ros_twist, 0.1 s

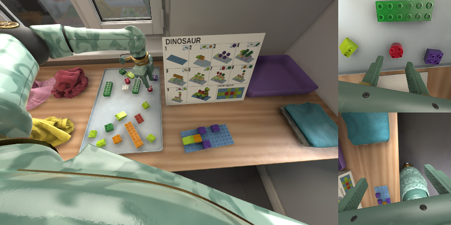R 417 -488 356, 0 0 -100, -85 -53 0, 110. L 548 252 68, 0 -12 -99, 100 2 0, 44. Base. Camera 175 20 508, 46 15 -87, 31 -95 0

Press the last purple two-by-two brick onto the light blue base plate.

right_twist: {linear: {x: 0.000, y: 0.000, z: 0.000}, angular: {x: 0.00, y: 0.00, z: 0.00}}
right_gripper: {position: 0.110}
left_twist: {linear: {x: 0.211, y: 0.027, z: -0.020}, angular: {x: -0.04, y: -0.01, z: 0.34}}
left_gripper: {position: 0.044}
cmd_vel: {linear: {x: 0.000, y: 0.000}, angular: {z: 0.00}}
